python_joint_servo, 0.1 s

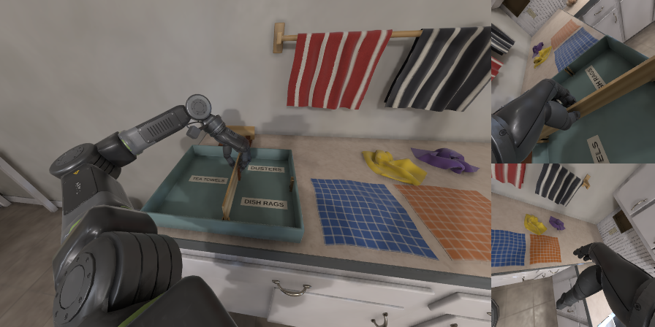R joints -21 147 74 63 111 -102 28, 416 -248 489, 0 0 -100, 100 0 0, 96, tips 15 -12 123, 21 106 124, 4 106 125, -13 107 122, -28 104 102. L joints 127 94 -108 109 115 -76 -35, 358 398 92, 0 -1 -100, -62 79 -1, 4, tips 15 -37 123, 20 -57 125, 4 -54 124, -12 -52 121, -27 -54 109. Torso joints 294. Base. Head 45 35. Camera 72 64 434, 56 58 -60, 71 -71 -3
right.servo_j([-0.370, 2.560, 1.290, 1.092, 1.945, -1.778, 0.492])
right.gripper.move(0.096)
right.move_thumb(0.015, -0.012, 0.123)
right.move_index(0.021, 0.106, 0.124)
right.move_middle(0.004, 0.106, 0.125)
right.move_ring(-0.013, 0.107, 0.122)
right.move_little(-0.028, 0.104, 0.102)
left.servo_j([2.216, 1.644, -1.887, 1.907, 2.010, -1.318, -0.616])
left.gripper.move(0.004)
left.move_thumb(0.015, -0.037, 0.123)
left.move_index(0.020, -0.057, 0.125)
left.move_middle(0.004, -0.054, 0.124)
left.move_ring(-0.012, -0.052, 0.121)
left.move_little(-0.027, -0.054, 0.109)
torso.move(0.294)
base.move(0.000, 0.000, 0.000)
head.move(0.784, 0.612)

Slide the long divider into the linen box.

left.servo_j([2.205, 1.649, -1.895, 1.909, 2.006, -1.303, -0.626])
left.gripper.move(0.000)
left.move_thumb(0.012, -0.073, 0.103)
left.move_index(0.019, -0.031, 0.113)
left.move_middle(0.005, -0.051, 0.123)
left.move_ring(-0.011, -0.043, 0.117)
left.move_little(-0.027, -0.053, 0.108)
